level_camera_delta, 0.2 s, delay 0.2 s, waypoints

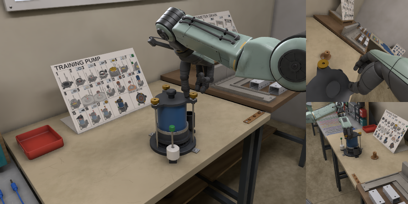R 125 313 794, 0 100 0, 75 0 66, 44, tips 22 22 149, 31 84 150, 8 85 150, -13 49 79. Base. Camera 516, -2 40 91, 100 6 0

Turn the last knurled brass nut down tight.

R525499495500500500492t495510499i500499499m500500500r499500500 B499500499
